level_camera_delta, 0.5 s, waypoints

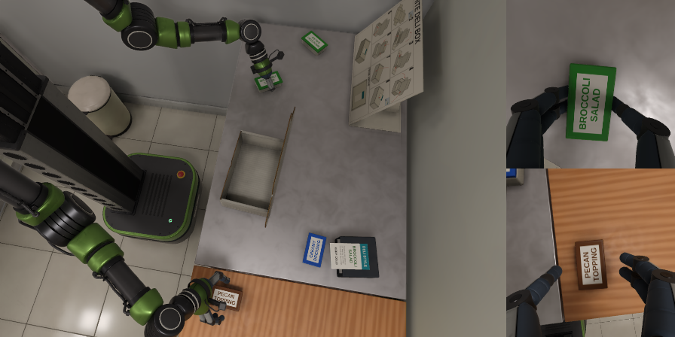R -111 1001 -44, 40 91 -9, -22 0 -98, 84, tips 0 -51 145, 12 50 147, -12 50 147. L 40 1061 737, 21 97 8, 36 0 -93, 48, tips 0 32 145, 12 -33 146, -12 -33 146. Base. Camera 1084, -2 94 34, 100 2 0

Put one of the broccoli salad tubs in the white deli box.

R500500500500500500501t500499500i500500500m500500500 L478412334500537500485t500488497i500511498m500509498 B500500500
